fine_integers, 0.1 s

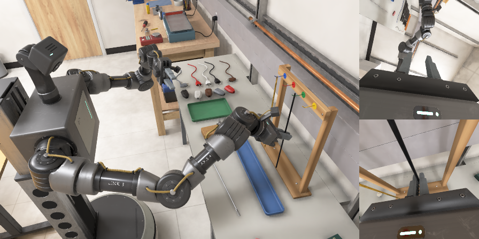R 848 -231 1015, 86 0 -50, 0 -100 0, 4. L 495 73 1117, 25 -97 -5, 19 -1 98, 35. Camera 426 -821 1656, 7 77 -64, 98 -16 -8
84784,-23069,101525,-27226,-4,-15663,405,49472,7318,111723,15868,3446,527,3493

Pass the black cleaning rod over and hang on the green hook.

85057,-23047,101084,-27217,-12,-15668,0,49461,7322,111728,15861,3435,533,3493
